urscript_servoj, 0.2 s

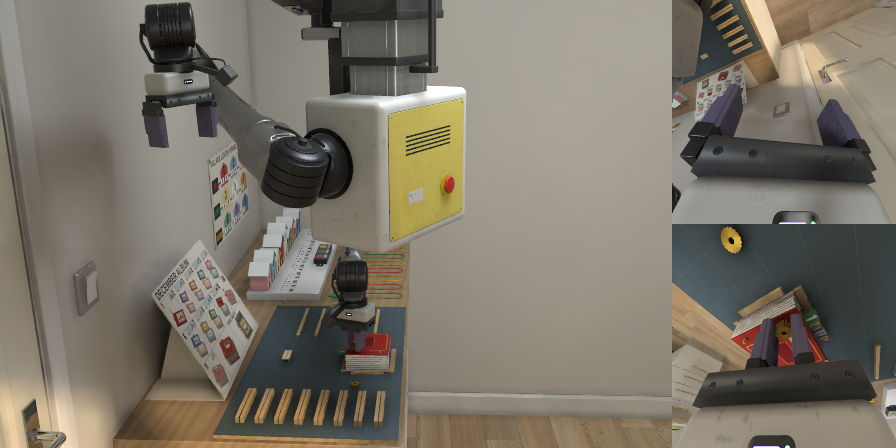R joints 67 22 -139 124 33 -63 -156, 203 -127 80, 0 0 -100, 97 23 0, 19. L joints 113 -12 46 137 36 101 40, 140 391 671, -3 -1 -100, -1 100 -1, 94. Torso joints 651. Base. Camera -829 1178 855, 61 -74 -27, -78 -63 -3
servoj([1.1612, 0.3915, -2.4344, 2.1561, 0.5734, -1.0928, -2.7287]) # right
rq_move(203) # right
servoj([1.9726, -0.2153, 0.7950, 2.3917, 0.6266, 1.7597, 0.7025]) # left
rq_move(0) # left
set_torso([0.651])
set_base([0.000, 0.000, 0.0000])

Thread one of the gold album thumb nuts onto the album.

servoj([1.1476, 0.3876, -2.4382, 2.1325, 0.5648, -1.0813, -2.7303]) # right
rq_move(255) # right
set_base([0.000, 0.000, 0.0001])
